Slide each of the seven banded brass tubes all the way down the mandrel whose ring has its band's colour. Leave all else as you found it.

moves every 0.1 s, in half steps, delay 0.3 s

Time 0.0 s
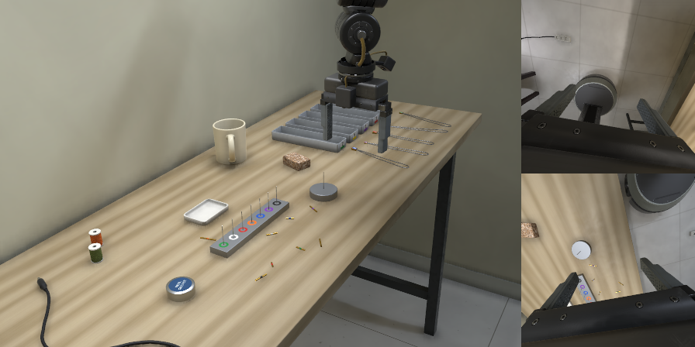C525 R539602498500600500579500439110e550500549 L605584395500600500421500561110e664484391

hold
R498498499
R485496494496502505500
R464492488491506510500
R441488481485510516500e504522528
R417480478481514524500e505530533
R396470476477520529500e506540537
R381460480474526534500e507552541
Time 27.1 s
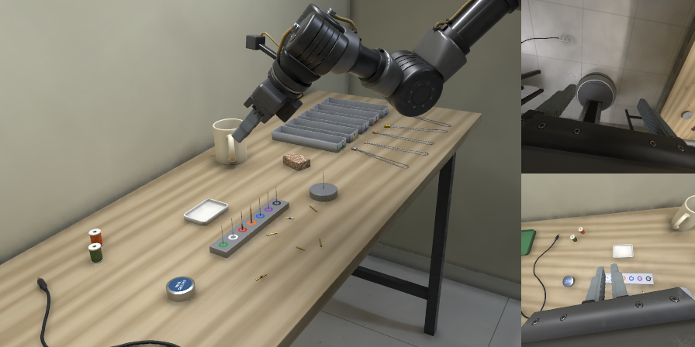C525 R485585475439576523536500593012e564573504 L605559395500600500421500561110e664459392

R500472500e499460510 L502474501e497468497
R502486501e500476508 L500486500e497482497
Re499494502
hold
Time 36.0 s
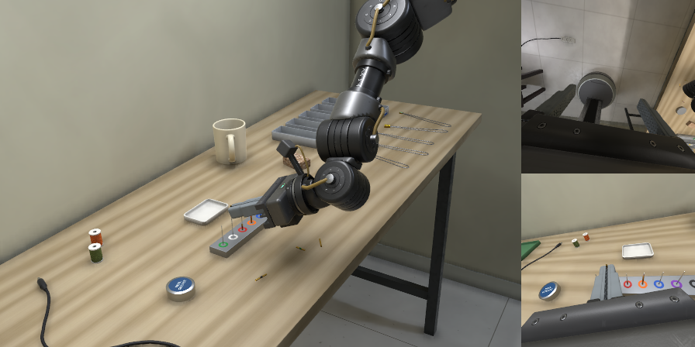C525 R480620469414538534537500593002e554548502 L605549395500600500421500561110e664448391

hold
R500502500
R499504502
R499504502
R500504500
R501504498
R500504500
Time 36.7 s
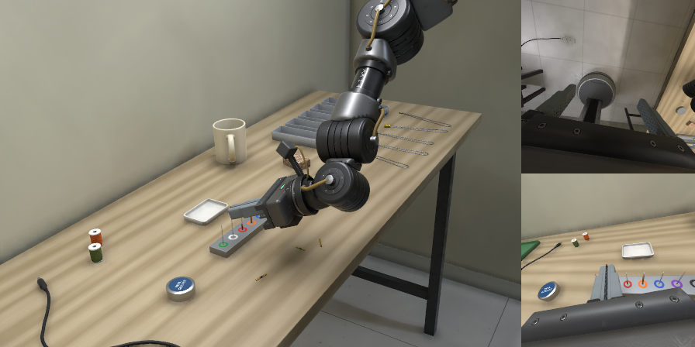C525 R480621469414537534537500593002e554548501 L605549395500600500421500561110e664448391

R500504500
R500504500
hold
hold
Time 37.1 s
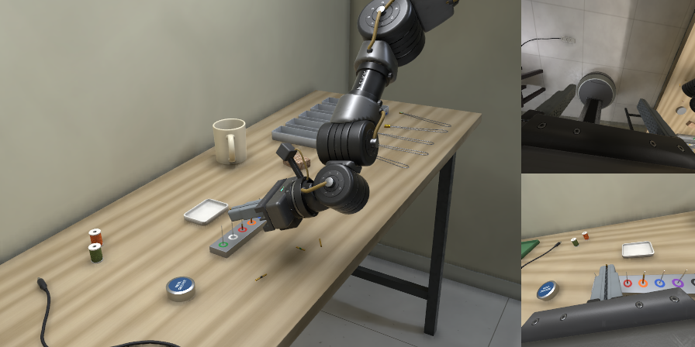C525 R480621469414537534537500593002e555548500 L605549395500600500421500561110e664448391

R500502500
R502498501
hold
R499500502
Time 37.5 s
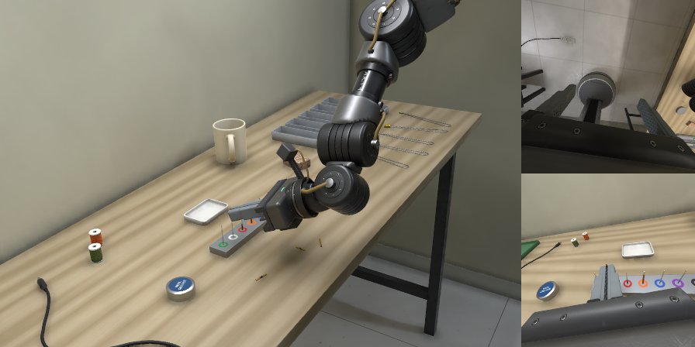C525 R480621469414537534537500593002e555549500 L605549395500600500421500561110e664448391

R500502500
R500504500
hold
hold
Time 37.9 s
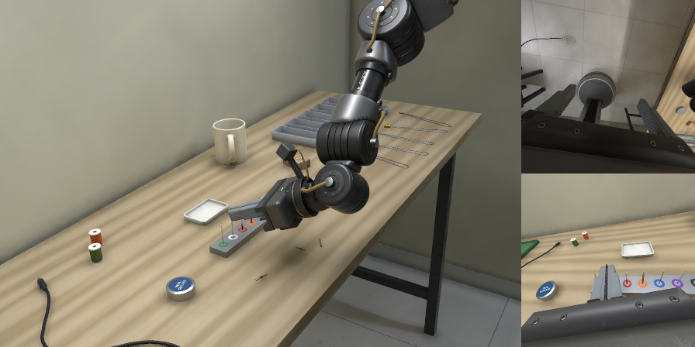C525 R480621469414537534537500593002e554548501 L605549395500600500421500561110e664448391

hold
R500506500
R500514500
R500524500
R501530498
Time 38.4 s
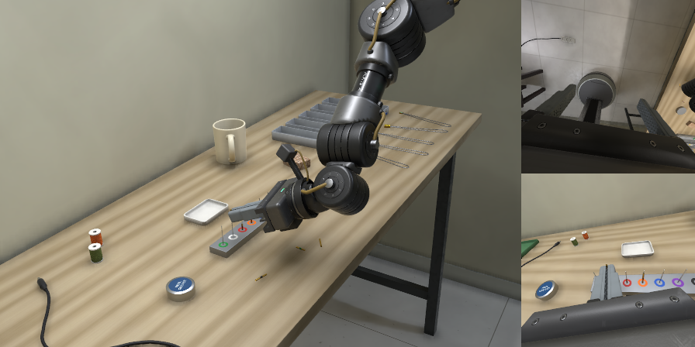C525 R480622469414538534537500593002e555549500 L605549395500600500421500561110e664448391

R502530499
R502526501
R502518501
R500508500
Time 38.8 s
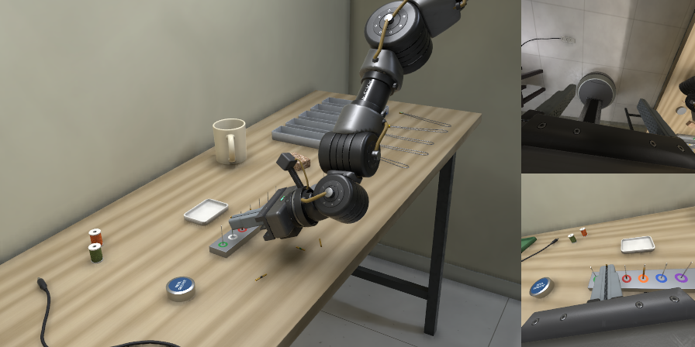C525 R480627469414537534537500593002e558552496 L605549395500600500421500561110e664448391

hold
R502500501
hold
hold
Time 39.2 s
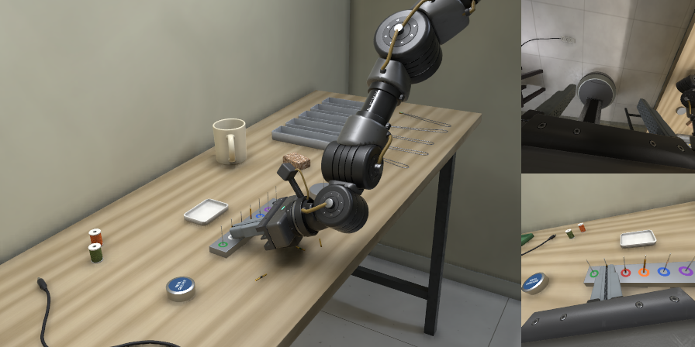C525 R480631469414537534537500593002e561554493 L605549395500600500421500561110e664448391

R500500500500500500510
hold
hold
hold
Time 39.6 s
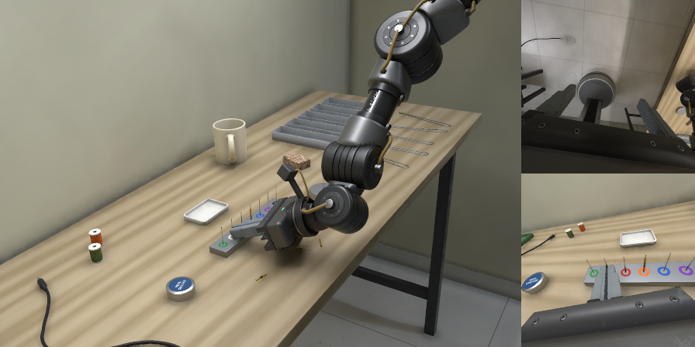C525 R480631469414538534537500593002e561554493 L605549395500600500421500561110e664448391

R502498501
R505488497
R509476496502500499500
R516456494506498495500
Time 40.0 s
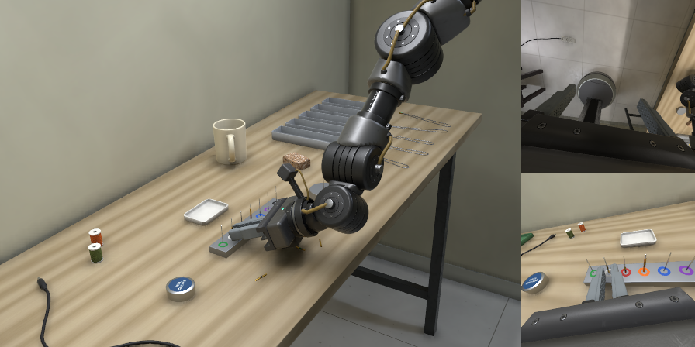C525 R480631469414538534537500593012e561554493 L605549395500600500421500561110e664448391

R524444495511494491500
R526450497526486481500
R525464499542478469500
R523480498556470458500
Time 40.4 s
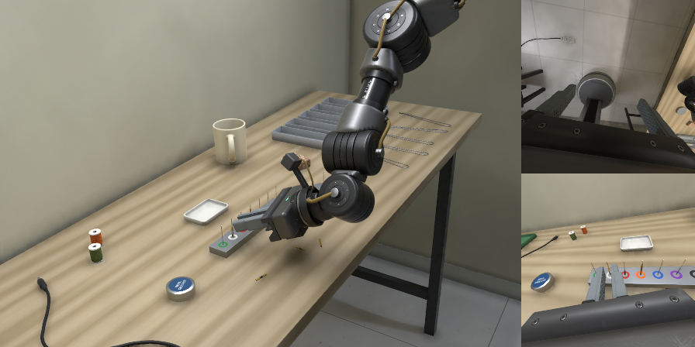C525 R483624468414539534535497593012e557551498 L605549395500600500421500561110e664448391

R525490499564460450500
R529494500566454446500
R533496501566450444500
R537496500564446445500
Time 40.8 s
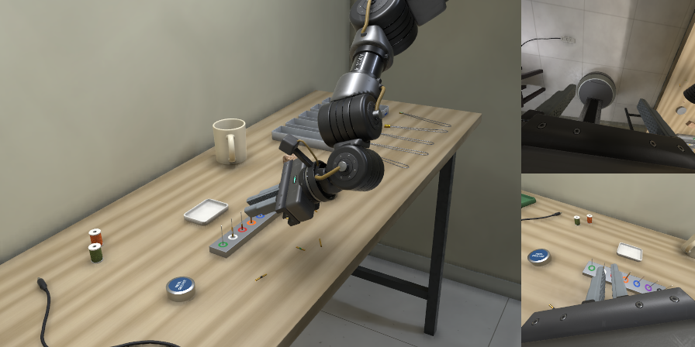C525 R488618468419550533511459590012e552546506 L605549395500600500421500561110e664448391

R540494497559442446500
R541494495557438446500
R539494495555436447500
R537496494551434446500
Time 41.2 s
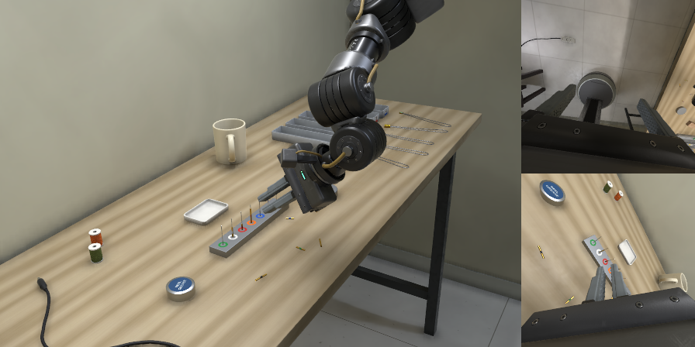C525 R496616467431566530457429556012e551543506 L605549395500600500421500561110e664448391

R533498493547430447500e484462485
R529506492542428448500e478448483
R524516495537426450500e478440477
R518534495532426453500e487464480
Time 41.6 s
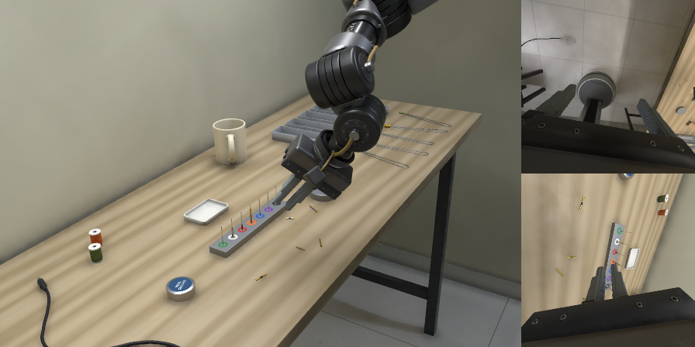C525 R504615466446579527417444496012e548538504 L605549395500600500421500561110e664448391

R514552494527430456500
R512560495520444466500
R506556495511462476500
R505542497506480487500
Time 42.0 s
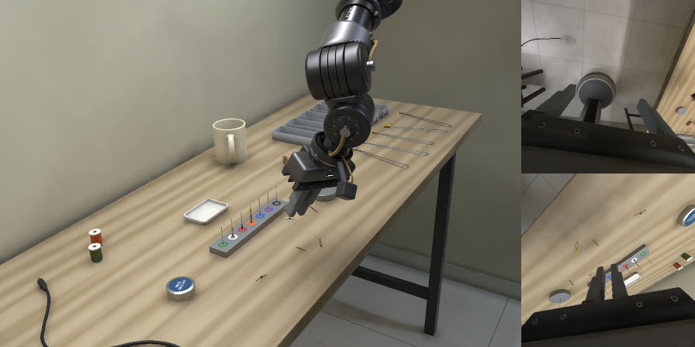C525 R509621464462589524423484439012e544528500 L605549395500600500421500561110e664448391

R502524499
R502512499
R500506500
R499502502
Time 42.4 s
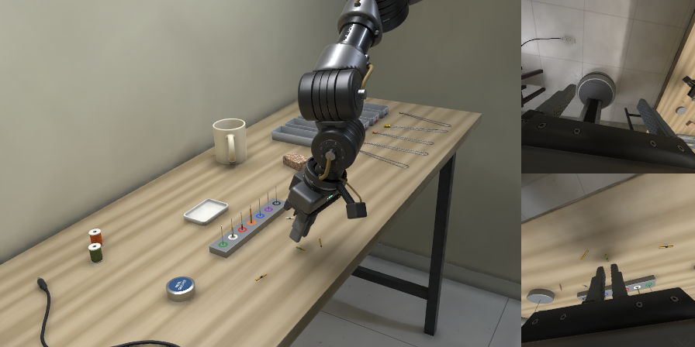C525 R510632464470593523439500421012e546532495 L605549395500600500421500561110e664448391

hold
hold
hold
R501506498500498500500
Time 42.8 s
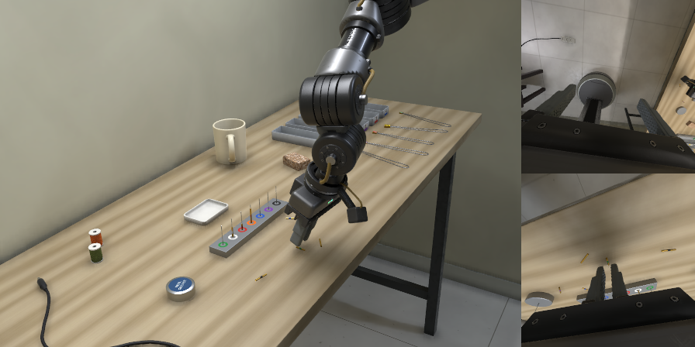C525 R510633464470593523439500421012e547533494 L605549395500600500421500561110e664448391

R501512498
R502514499
R502514499
R500510500
R500506500
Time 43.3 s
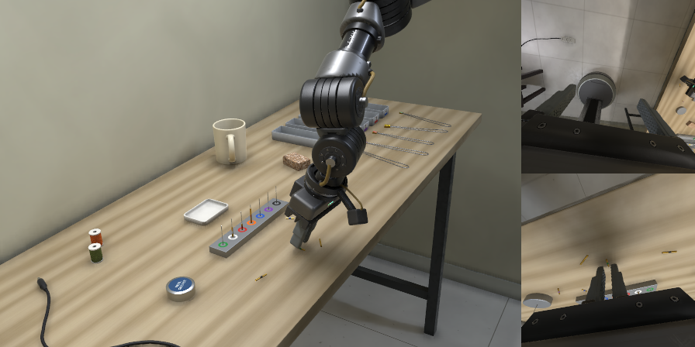C525 R510634463470593523439500421012e547534494 L605549395500600500421500561110e664448391

hold
hold
hold
R502502501498500499494
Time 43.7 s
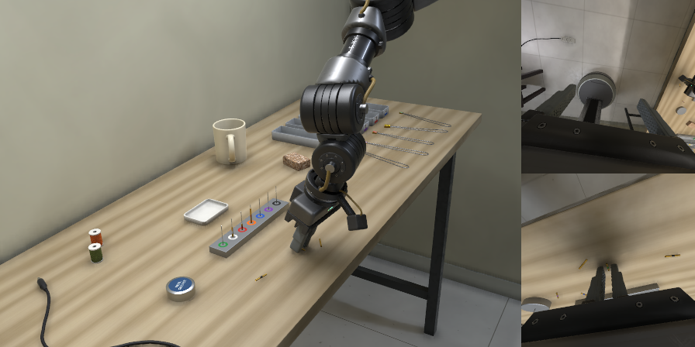C525 R510636463470593523439500421012e548535493 L605549395500600500421500561110e664448391

hold
hold
R501502498500500500500
hold
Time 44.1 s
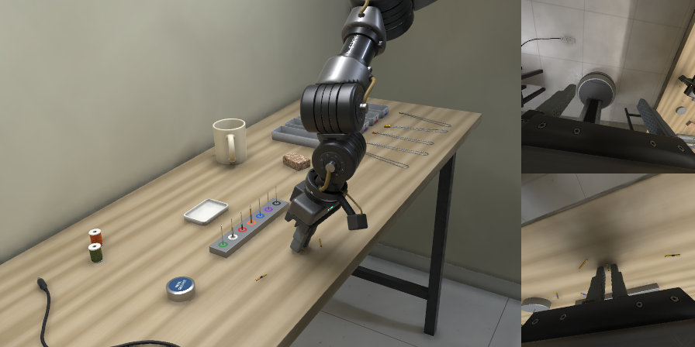C525 R510636463470593522439499421012e548535494 L605549395500600500421500561110e664448391

hold
hold
hold
R500484500500502500497
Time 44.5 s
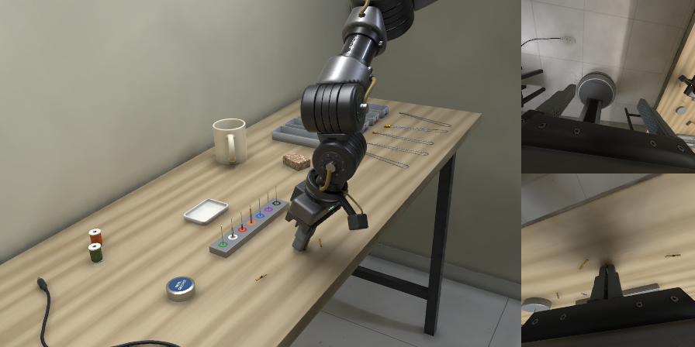C525 R510636463470593523439500421003e548535493 L605549395500600500421500561110e664448391

R498462499499506504500
R494430500493518510500
R491406504486532519500
R486416506478550531500
R479444507469564541500
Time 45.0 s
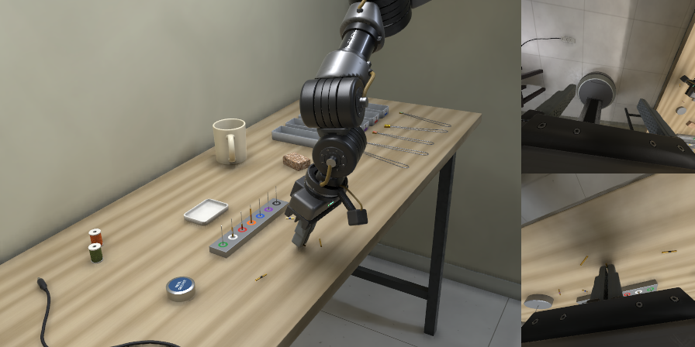C525 R510633463470592523438499422003e547533495 L605549395500600500421500561110e664448391

R472474504462570545500
R464494502455574547500
R456504500451572546500
R452506501447568547500
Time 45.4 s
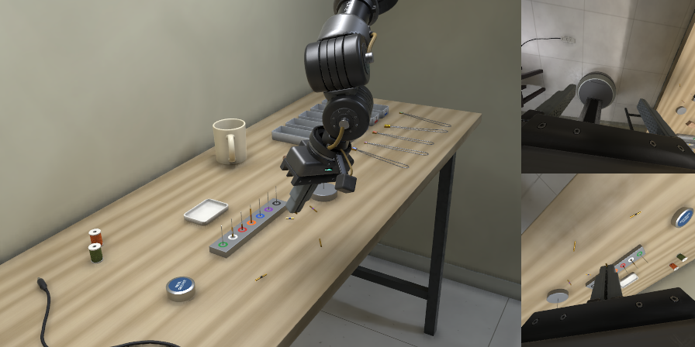C525 R507616464457588521418472450002e543527503 L605549395500600500421500561110e664448391

R450504500442564548500
R448504500438562549500
R447506497434558548500
R449506496431554545500
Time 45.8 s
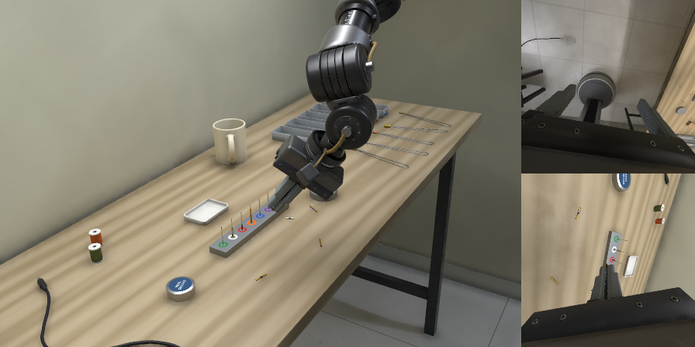C525 R498616464439577520424436512002e545532506 L605549395500600500421500561110e664448391

R454506495429548544500
R458506494427544545500
R464508494425540543500
R473508494431532538500
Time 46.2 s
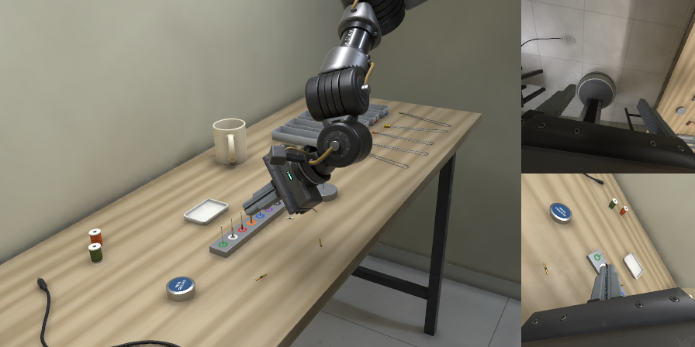C525 R486617464423561518467438571002e547537509 L605549395500600500421500561110e664448391

R481506494447522531500
R487506496463514521500
R492504498480508511500
R499502498
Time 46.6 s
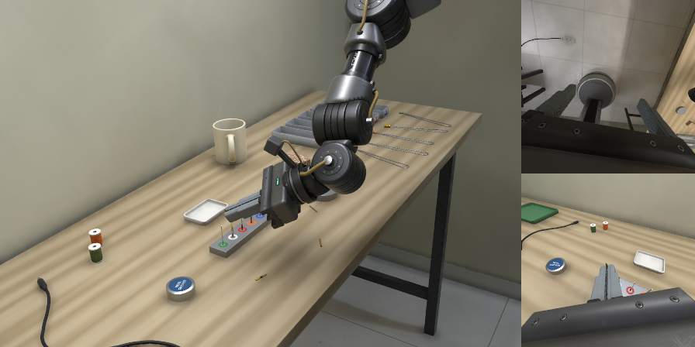C525 R478619463411544516509481598002e550543507 L605549395500600500421500561110e664448391

R500504500
R500506500
R500506500
hold
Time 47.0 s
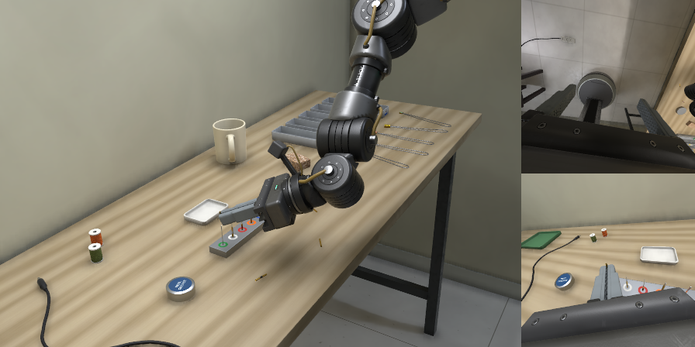C525 R476620463409537516517500599002e552546505 L605549395500600500421500561110e664448391

R502502499
hold
R500500500
hold
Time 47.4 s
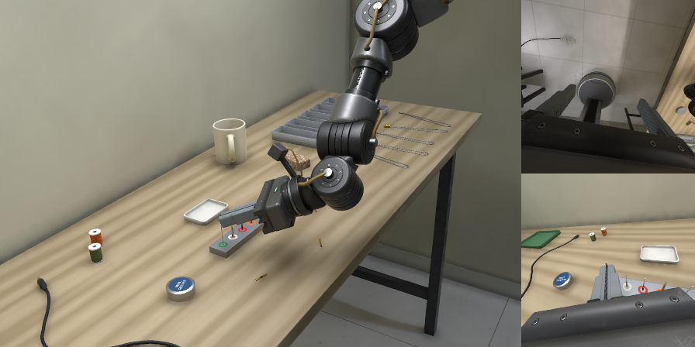C525 R476621463409537516517499599002e553547504 L605549395500600500421500561110e664448391

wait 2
R499502502
R499504502
R499504502
R500504500
R502506501
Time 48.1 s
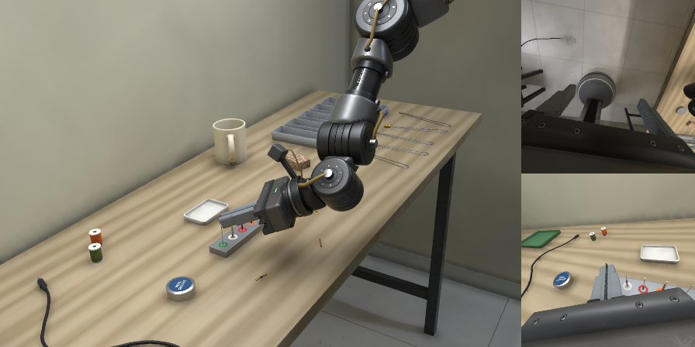C525 R476621463409537516517499599002e553547504 L605549395500600500421500561110e664448391

hold
R500504500
R500506500
hold
